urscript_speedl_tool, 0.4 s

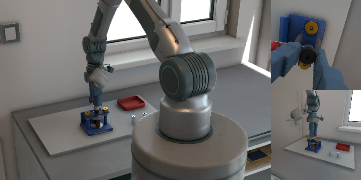R -145 833 1634, 3 100 -8, 38 -9 -92, 26. Base. Camera 977, 1 43 90, 100 -1 0

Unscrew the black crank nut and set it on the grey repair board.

speedl(in_tool([0.024, -0.013, -0.002, 0.00, 0.20, -2.19]), a=5)
rq_move(206)
set_base([0.000, 0.000, 0.000])
